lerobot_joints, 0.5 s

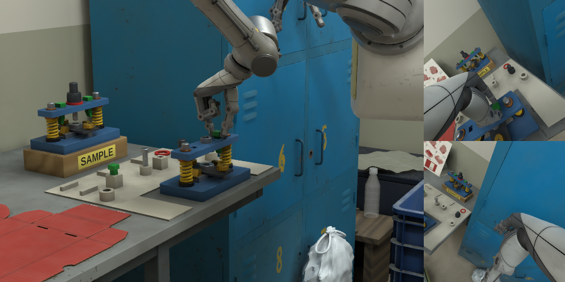R joints -30 74 70 131 -89 103 -141, 287 -456 312, -10 12 -99, 94 -31 -14, 104, tips 9 -10 133, 25 112 135, 7 113 135, -11 113 131. L joints 111 14 -113 130 43 -68 136, 420 -142 108, -1 2 -100, -94 35 1, 5, tips 16 -36 134, 17 -65 135, 7 -48 68, -11 -47 60. Torso joints 706. Camera 89 1317 466, 22 -94 -25, -97 -23 -1
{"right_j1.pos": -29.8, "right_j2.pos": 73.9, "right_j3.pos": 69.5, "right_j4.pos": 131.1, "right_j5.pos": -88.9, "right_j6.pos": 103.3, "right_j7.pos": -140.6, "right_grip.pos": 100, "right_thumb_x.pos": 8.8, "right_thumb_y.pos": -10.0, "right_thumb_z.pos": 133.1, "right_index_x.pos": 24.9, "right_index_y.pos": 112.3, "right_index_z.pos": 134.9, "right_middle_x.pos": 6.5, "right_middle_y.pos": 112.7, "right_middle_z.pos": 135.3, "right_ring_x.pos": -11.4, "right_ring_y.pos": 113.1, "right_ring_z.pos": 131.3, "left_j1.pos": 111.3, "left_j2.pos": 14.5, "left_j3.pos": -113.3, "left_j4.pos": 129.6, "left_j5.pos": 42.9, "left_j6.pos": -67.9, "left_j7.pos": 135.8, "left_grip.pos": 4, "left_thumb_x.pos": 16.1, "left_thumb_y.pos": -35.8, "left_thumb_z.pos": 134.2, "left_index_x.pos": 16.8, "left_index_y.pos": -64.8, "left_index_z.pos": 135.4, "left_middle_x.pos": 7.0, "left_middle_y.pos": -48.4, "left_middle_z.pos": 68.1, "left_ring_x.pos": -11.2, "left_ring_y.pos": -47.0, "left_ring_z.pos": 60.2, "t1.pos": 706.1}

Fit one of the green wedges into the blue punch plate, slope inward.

{"right_j1.pos": -29.8, "right_j2.pos": 74.0, "right_j3.pos": 69.5, "right_j4.pos": 131.1, "right_j5.pos": -88.9, "right_j6.pos": 103.3, "right_j7.pos": -140.6, "right_grip.pos": 100, "right_thumb_x.pos": 8.8, "right_thumb_y.pos": -9.9, "right_thumb_z.pos": 133.1, "right_index_x.pos": 24.9, "right_index_y.pos": 112.2, "right_index_z.pos": 134.9, "right_middle_x.pos": 6.5, "right_middle_y.pos": 112.7, "right_middle_z.pos": 135.4, "right_ring_x.pos": -11.4, "right_ring_y.pos": 113.1, "right_ring_z.pos": 131.4, "left_j1.pos": 111.8, "left_j2.pos": 14.9, "left_j3.pos": -112.9, "left_j4.pos": 129.8, "left_j5.pos": 43.6, "left_j6.pos": -67.8, "left_j7.pos": 135.3, "left_grip.pos": 7, "left_thumb_x.pos": 15.8, "left_thumb_y.pos": -33.5, "left_thumb_z.pos": 133.4, "left_index_x.pos": 16.9, "left_index_y.pos": -66.6, "left_index_z.pos": 135.1, "left_middle_x.pos": 7.0, "left_middle_y.pos": -47.9, "left_middle_z.pos": 68.4, "left_ring_x.pos": -11.1, "left_ring_y.pos": -47.1, "left_ring_z.pos": 60.2, "t1.pos": 706.2}
